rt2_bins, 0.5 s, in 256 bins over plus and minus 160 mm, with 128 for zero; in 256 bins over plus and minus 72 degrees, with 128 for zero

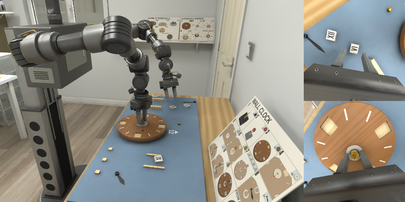R 486 -107 65, 0 0 -100, 49 87 0, 34. L 622 172 71, 23 -25 -94, -75 -67 0, 46. Camera 655 -991 566, -12 91 -40, 99 13 0

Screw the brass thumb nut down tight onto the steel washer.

0 128 128 128 128 128 117 254 128 128 128 128 128 128 147
